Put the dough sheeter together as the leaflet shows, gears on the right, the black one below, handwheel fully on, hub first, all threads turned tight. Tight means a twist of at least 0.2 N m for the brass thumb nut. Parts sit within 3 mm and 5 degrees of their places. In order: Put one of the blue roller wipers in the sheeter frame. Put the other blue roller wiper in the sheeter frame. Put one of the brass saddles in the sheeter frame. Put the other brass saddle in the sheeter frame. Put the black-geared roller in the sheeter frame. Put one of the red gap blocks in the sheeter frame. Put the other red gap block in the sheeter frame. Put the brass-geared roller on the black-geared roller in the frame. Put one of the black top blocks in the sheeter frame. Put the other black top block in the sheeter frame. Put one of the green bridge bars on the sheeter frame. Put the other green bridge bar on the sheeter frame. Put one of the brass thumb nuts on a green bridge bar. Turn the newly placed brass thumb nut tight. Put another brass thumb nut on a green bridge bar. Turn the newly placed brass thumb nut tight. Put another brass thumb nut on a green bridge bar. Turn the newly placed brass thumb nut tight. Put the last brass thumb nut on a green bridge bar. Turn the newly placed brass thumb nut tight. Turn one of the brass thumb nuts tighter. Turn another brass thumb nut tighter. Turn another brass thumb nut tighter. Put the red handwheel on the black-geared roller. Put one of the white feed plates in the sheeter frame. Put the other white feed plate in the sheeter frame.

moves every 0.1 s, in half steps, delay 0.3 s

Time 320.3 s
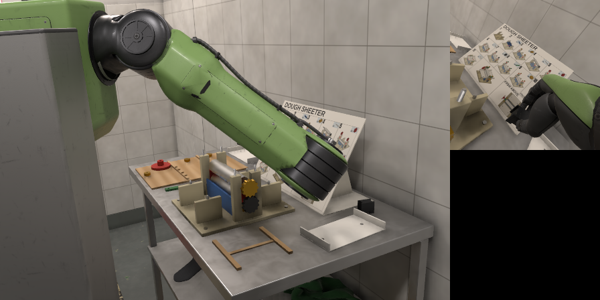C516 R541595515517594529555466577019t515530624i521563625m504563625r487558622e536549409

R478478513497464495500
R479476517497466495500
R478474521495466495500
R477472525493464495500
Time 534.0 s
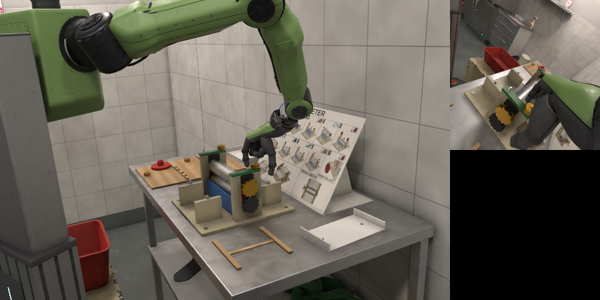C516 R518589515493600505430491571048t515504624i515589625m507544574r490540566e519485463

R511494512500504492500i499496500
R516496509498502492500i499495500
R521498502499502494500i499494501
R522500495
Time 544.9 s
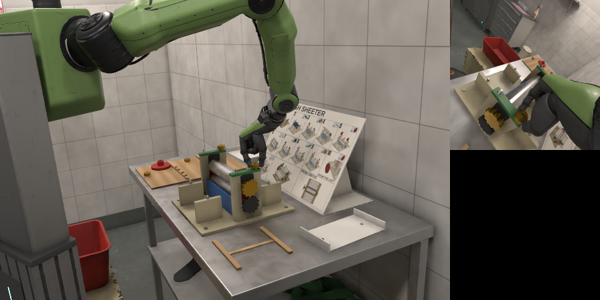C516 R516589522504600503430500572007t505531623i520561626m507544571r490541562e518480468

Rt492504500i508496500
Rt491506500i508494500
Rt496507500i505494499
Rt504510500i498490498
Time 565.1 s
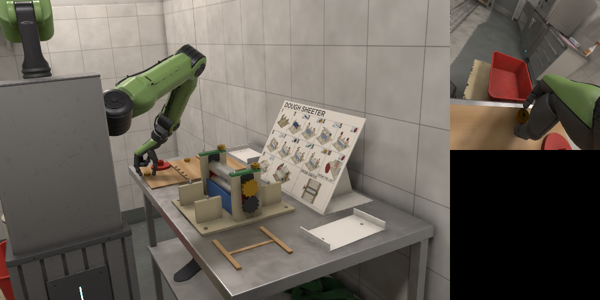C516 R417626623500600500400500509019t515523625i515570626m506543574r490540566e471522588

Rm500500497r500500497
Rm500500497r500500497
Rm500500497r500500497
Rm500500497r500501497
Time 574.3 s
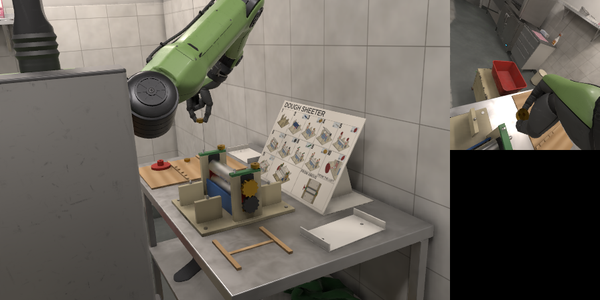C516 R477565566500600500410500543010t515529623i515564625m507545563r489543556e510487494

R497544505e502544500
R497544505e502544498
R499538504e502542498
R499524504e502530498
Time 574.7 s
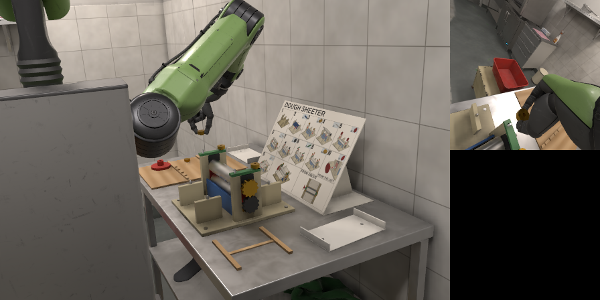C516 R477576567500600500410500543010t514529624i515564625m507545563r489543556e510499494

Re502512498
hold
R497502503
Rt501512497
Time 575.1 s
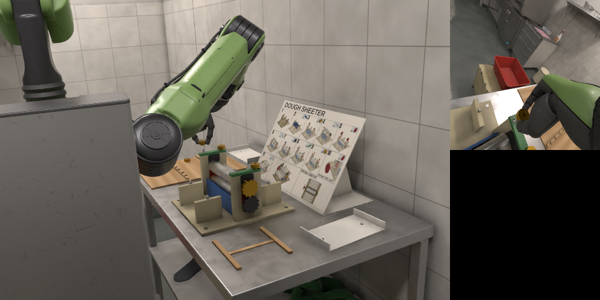C516 R477582567500600500410500543010t514529624i515564625m507545563r489543556e509506494

hold
R499500504
R499492504500500502500
R501486504501500504500
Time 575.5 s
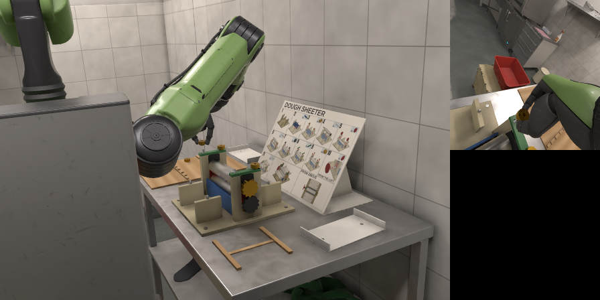C516 R477582567500600500410500543011t514529624i515564625m507545563r489543556e509505494

R500490502
hold
R497504505
hold
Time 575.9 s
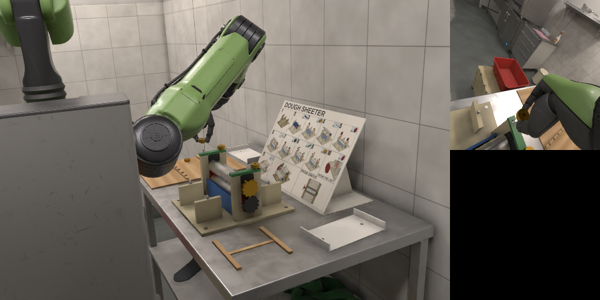C516 R478580566498600501410498543011t514529624i515564625m507545563r489543556e510505493

R497504505
R499512504e500512500
R499528504e500528500
R497536505e500536500
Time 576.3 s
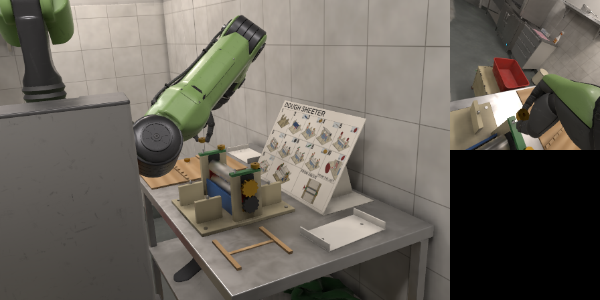C516 R477580566498600501410498543011t514529624i515564625m507545563r489543556e510505493

R497530505e500530500
R497516505
hold
hold
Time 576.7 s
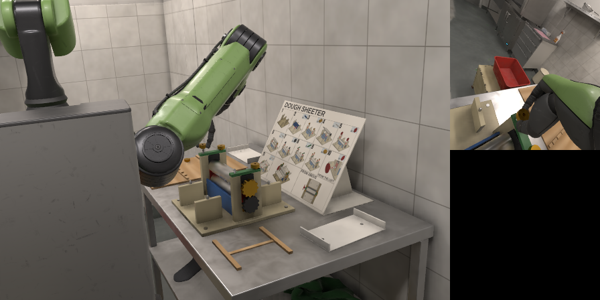C516 R477586566498600500410498543011t514529624i515564625m507545563r489543556e510512493

hold
hold
R499504504
R499508504e500506500
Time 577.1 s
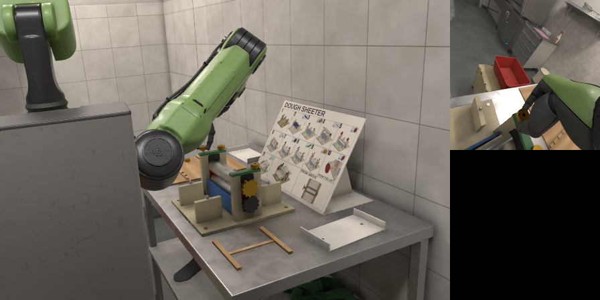C516 R477587566498600501410498543011t514529624i515564625m507545563r489543556e510512493

R497510505e500510500
R497508505
Rt502512497
hold
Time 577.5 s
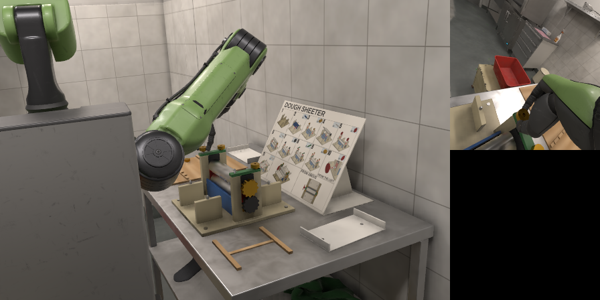C516 R477588566498600501410498543010t514529624i515564625m507545563r489543556e510513493

hold
R500504502t501507498i501493498
R504504501498500502500t500501500i500499500
R506504501t500498500i500501500
R506504501498500502500t500496500i500501500
R508504500498498502500t500495500i501501499
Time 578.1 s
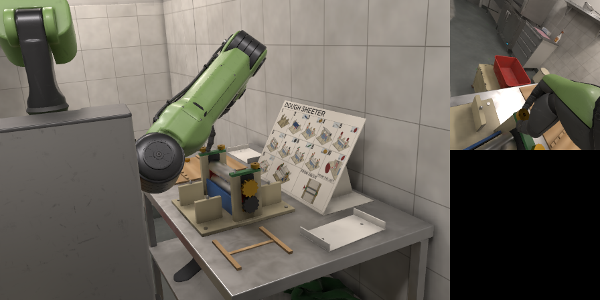C516 R478588566498600501410498543011t515529624i515565625m507545563r489543556e510513493

R509504502t500492500i501504499m500499502r500499502
R507504503t500485501i501512500m500499506r501498506
R507504503498500502500t501480501i501520500r501497507
R506504501i500518499m500500506r500498506
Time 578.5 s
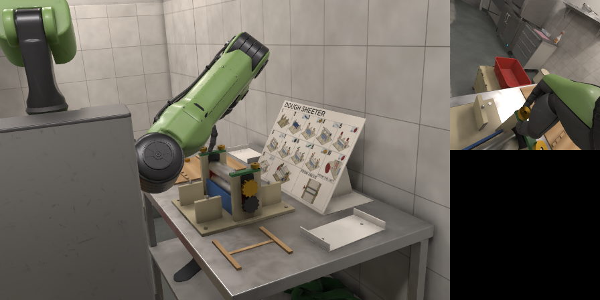C516 R479588566496600500409496542018t514525624i515573625m507544563r489543556e512515493

R506502501498498502500i500507500m499500506r500499504
R505502503i500499500r500500503
R505504503
R502504502498500500500i500498500
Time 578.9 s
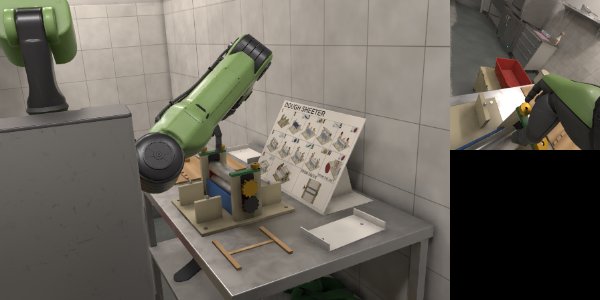C516 R481589565495600499409496542045t515507625i516591625m507543569r490540563e513516492

hold
hold
hold
hold
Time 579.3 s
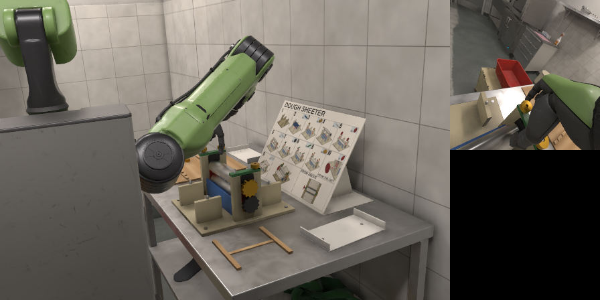C516 R482589565494600498409495541048t515504625i516590625m506543574r490540566e514517492

R505502503500498502500
R511500504
R516500509502500502500
R519502514502502500500
R525504511500502502500
R529504502499500504500i499495501
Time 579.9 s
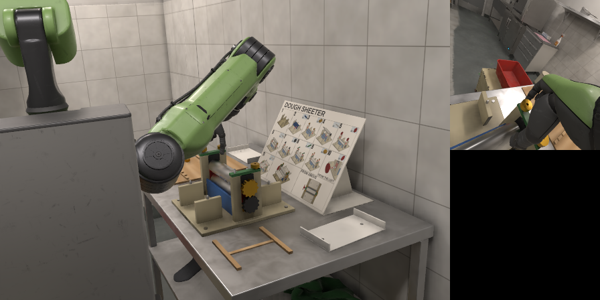C516 R483589564493600498409494540048t515504625i516590625m506543574r490540566e515517492

R525504493495496507500
R517504482493494508500i501491501
R503504477493492508500i503490501
R489504476493490506500i504492501
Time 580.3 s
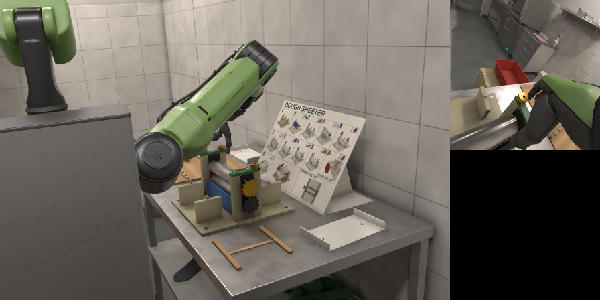C516 R488589566491600499409492541050t515504625i514595625m506543574r490540566e517520492

R473504477492490502500i504495501
R465502489i503502501
R466502505501500496500i502505500
R469502517505502493500i501509500
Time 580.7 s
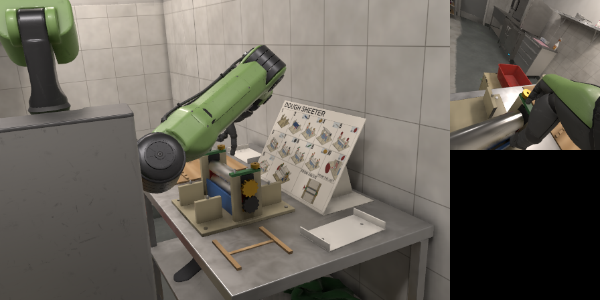C516 R491589562486599495408489538044t515504625i513583625m506543574r490540566e520522490

R477500527506506491500i499512499
R489500533506508491500i499514499
R507502535507508494500i496512498
R520504526503506497500
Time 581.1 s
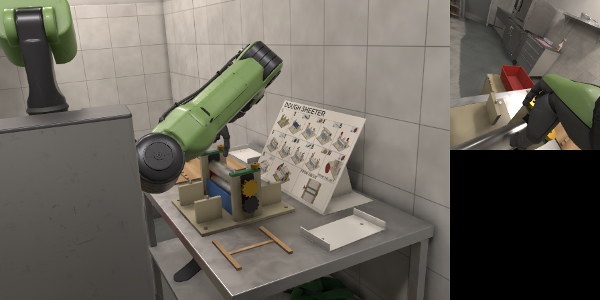C516 R485589560488599495408491537042t515504625i518578626m506543574r490540566e518519491

R527504513502504502500i498499500
R527502502499500504500i499496501
R521502492495496505500i499495501
R513504483493494508500i500492501
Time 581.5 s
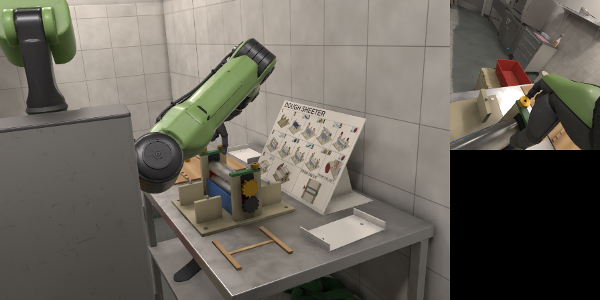C516 R486589566493600499409494541050t515504625i516595624m506543574r490540566e515518492

R503504477493492508500i502491501
R490502473493490506500i504491502
R472502473i505492502
R459504480496492499500e492490502
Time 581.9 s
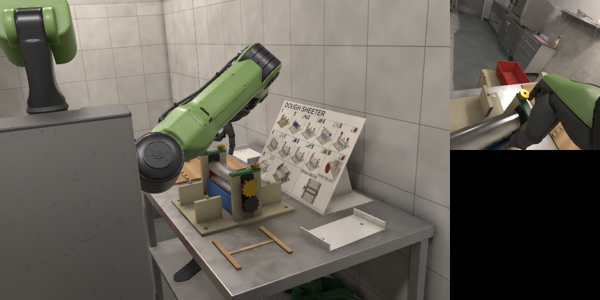C516 R491589564488599496409490540050t515504625i511594624m506543574r490540566e519522491

R461502500499496494500i503504500
R469504517503500493500i501508500
R480500529507506492500i500511499
R490500531507508492500i499512499
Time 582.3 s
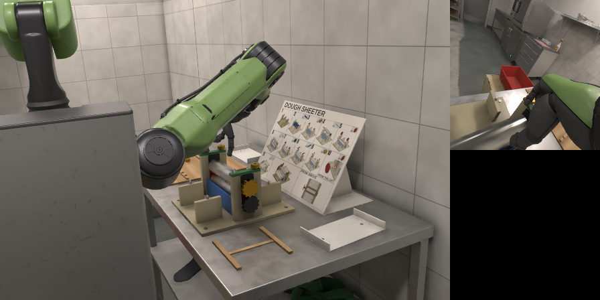C516 R488589559486599494408489538042t515504625i516579626m506543574r490540566e520520490

R507500533507508492500i498510499
R520504528505506497500i497504499
R526504515502502502500
R527502502499500504500i497497500
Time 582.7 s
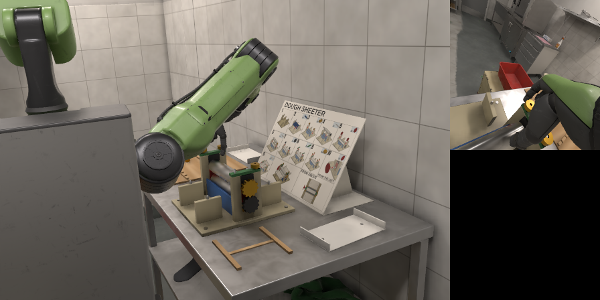C516 R483589563491600497408493539047t515504625i519590626m506543574r490540566e516518492

R521504492495496505500i497495500
R515504483493494508500i499492501
R503504477491492508500i501490501
R490502473493490506500i503490502
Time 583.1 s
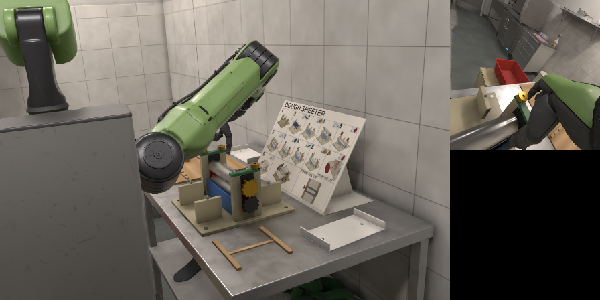C516 R489589565491600499409492541052t515504625i514598624m506543574r490540566e518520492

R472502475495490503500i504491502
R459504478496492499500i504496501
R459502499499496494500i503503500
R465502516502500491500i502508500
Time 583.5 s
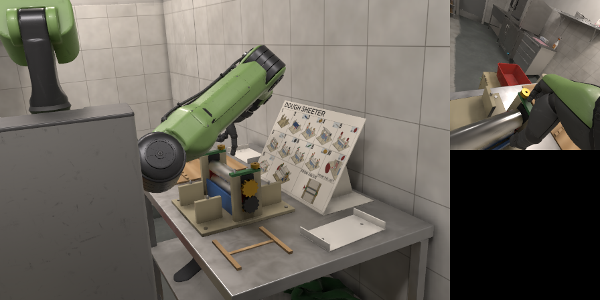C516 R491589562485599494409489539045t515504625i513585625m506543574r490540566e520522490

R479502527506504491500i500512500
R491502533507508492500i499514500
R507502535507508494500i496512499
R520502528505506497500i496505499
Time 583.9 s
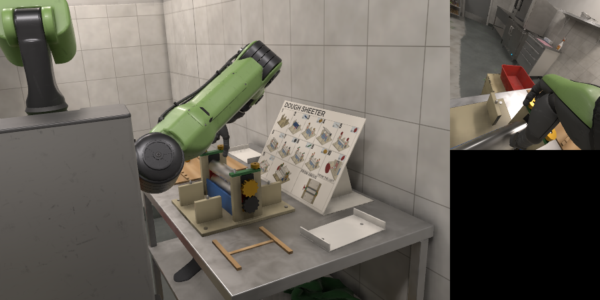C516 R485589560489599494408492537042t515504625i518578626m506543574r490540566e518519491

R526504515i497501499
R527502500499500504500i498498500
R520502490495496507500i499496500
R515504485493494508500i501493501
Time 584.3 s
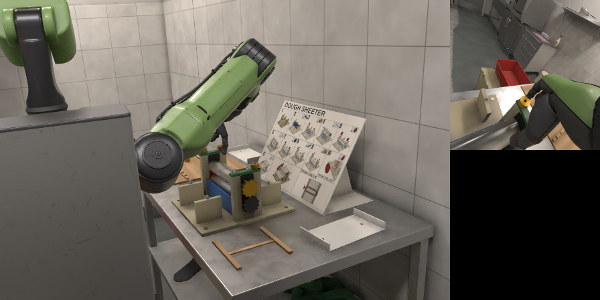C516 R486589566493600499409494541050t515504625i515595625m506543574r490540566e516519492

R504502479491492508500i503491502
R488500474493490506500i504491502
R472502473495490503500i505492501
R459504480496492499500
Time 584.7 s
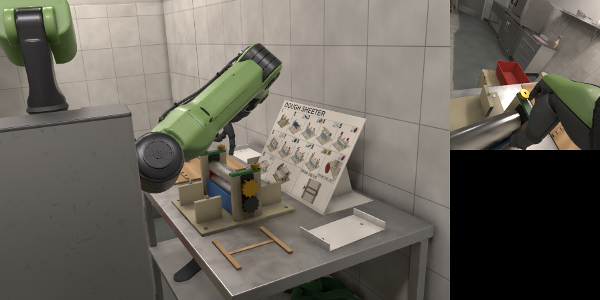C516 R491590564489599497409491540051t515504625i511596624m506543574r490540566e519521491

R459500501499498494500i503504500
R467502517502502491500i501508500
R479502527506504491500i500511500
R488500531509506492500i500512500
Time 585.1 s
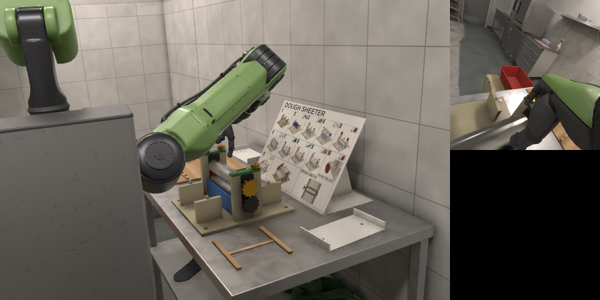C516 R487589559487599493408490537042t516504625i516579625m506543574r490540566e519520491

R493500534509508492500i497509499
R494502528505508493500i496504499
R493502516i497499500
R495500507i498497500
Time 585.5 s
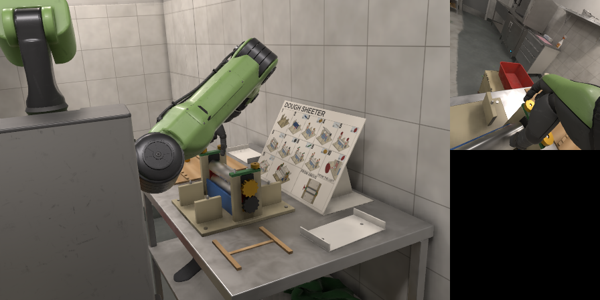C516 R483589563492600497408493539047t515504625i519590626m506543574r490540566e516518492

hold
Ri500498500
hold
hold
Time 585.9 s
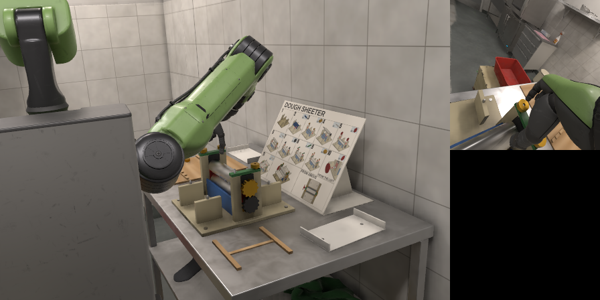C516 R483589566495600500409496542048t515504625i515591625m506543574r490540566e514517493

R503504487495494505500
R509506474492490510500
R508504490495496507500
R502502510502502500500
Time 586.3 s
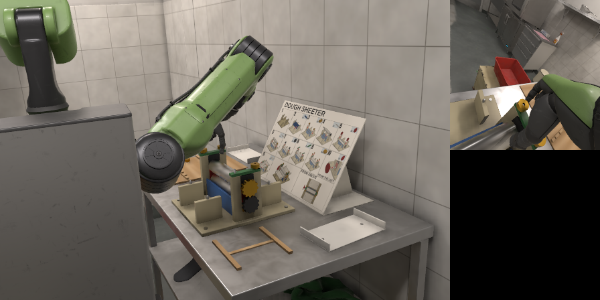C516 R483589566495600499409495542047t515504625i515589625m506543574r490540566e515517492

R502500518503504497500i500494501
R508502519503504497500i500494501
R518504517i500494501
R521504512i500493501
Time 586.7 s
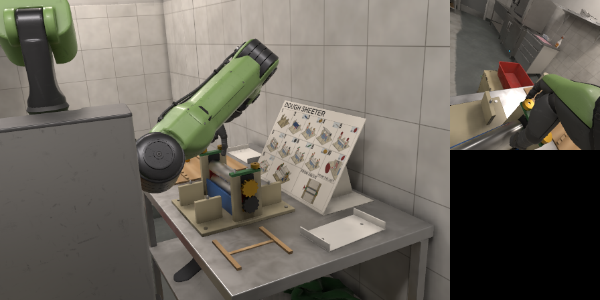C516 R484589563491600497408493539049t515504625i515593625m506543574r490540566e516518492

R522504506498500502500i499491501
R520504500499500504500i500489501
R517502504500500502500i501488501
R507500513503502497500i503489501
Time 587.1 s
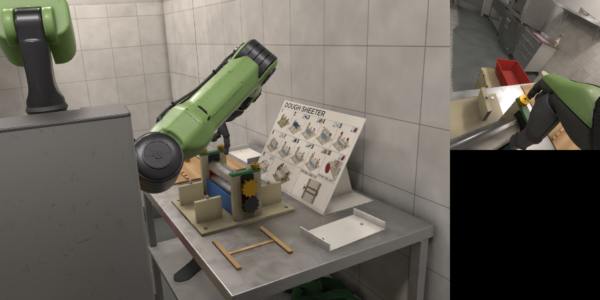C516 R487589565492600499409493541050t515504625i515595625m506543574r490540566e516519492

R477500517505504493500i502494500
R452500512502502491500i501503500
R453500490495496497500i500506500
R469502470491490506500i500508500
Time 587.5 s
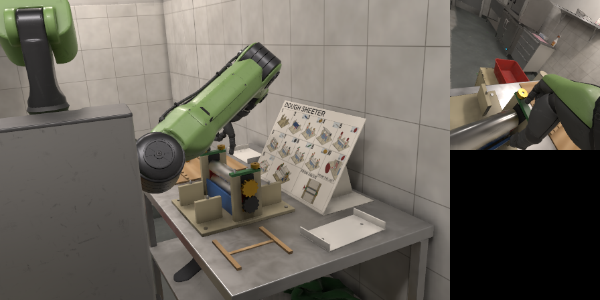C516 R490589566491600500410492542045t515504625i515584626m506543574r490540566e518520492

R496504472492492510500
R514504489495496507500
R512502508500500500500i500500499
R502502520503504497500
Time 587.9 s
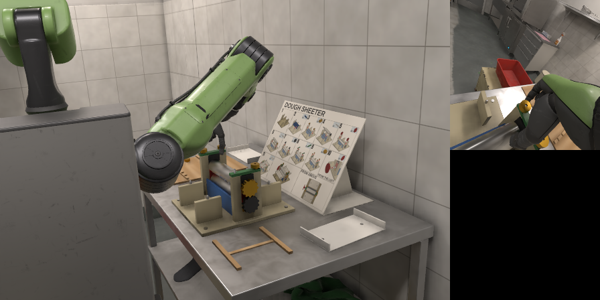C516 R482589563492600497408494539047t515504625i515589626m506543574r490540566e516518492

R505500523505506495500i499496500
R513500522503504497500i498496501
R518502517504504499500i498495501
R521504512i498493501
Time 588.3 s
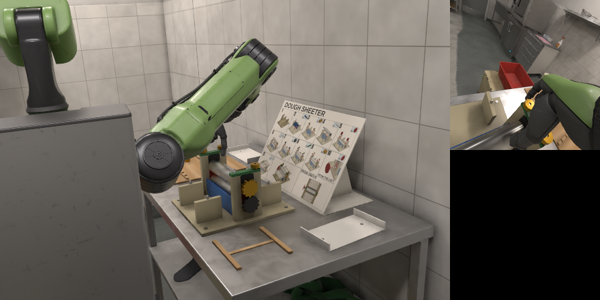C516 R484589563491600497408493539049t515504625i516592625m506543574r490540566e516518492

R521504504498500502500i499491501
R520504498i500490501
R515502505500500502500i502489501e506508499
R507502513503502497500i503488501
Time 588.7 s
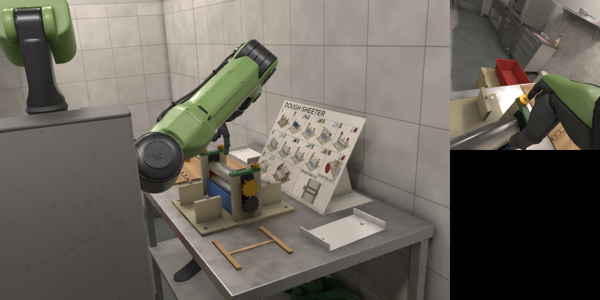C516 R487589566492600499409493541050t515504625i513594625m506543574r490540566e517519492

R479500517503504493500i503494500
R452498514502502491500i501501500
R451502492498496498500i500506500
R469502470491490506500i500507500
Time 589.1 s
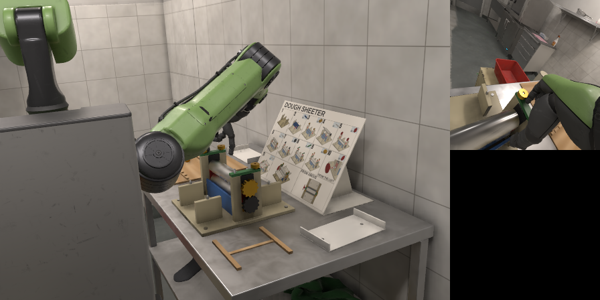C516 R490590566491600499409492542045t515504625i514585626m506543574r490540566e517520492

R496504472492492510500
R514504491
R512504508500500502500
R504502518503504497500
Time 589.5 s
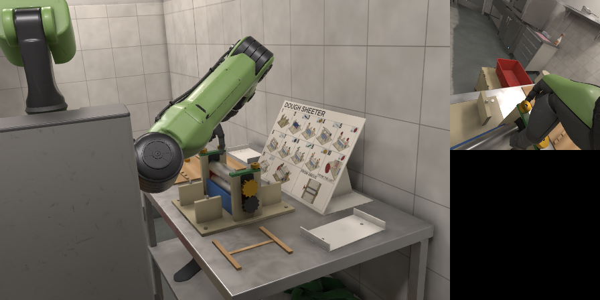C516 R482589564493600497408495540047t515504625i515588626m506543574r490540566e515517492

R505500522503506495500i499496500
R511500522503504495500
R518502519504504499500i498495500
R521504510i499493500
